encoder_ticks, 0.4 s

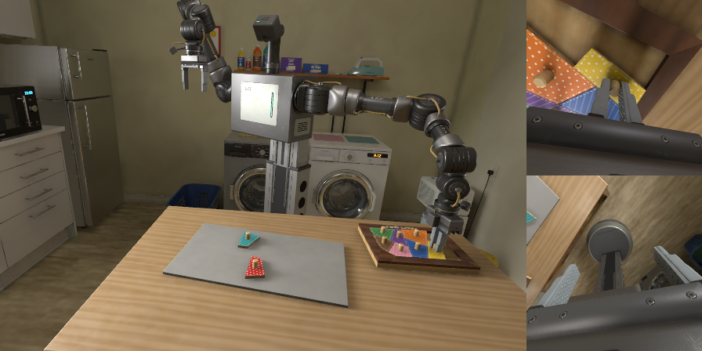R joints 161 19 -121 122 -49 54 -166, 360 -140 473, 0 0 -100, 0 -100 0, 110. L joints 89 110 -119 79 -61 6 19, 113 770 44, 0 0 -100, 66 75 0, 14. Torso joints 767. Base. Camera 1127 900 543, -72 -62 -32, -66 75 5
3874,2270,676,3435,1488,2661,164,110,3062,3304,694,2942,1358,2118,2259,14,767,0,0,2048

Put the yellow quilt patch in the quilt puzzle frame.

3874,2269,676,3435,1488,2661,164,110,3062,3303,692,2941,1360,2118,2258,27,767,0,0,2048
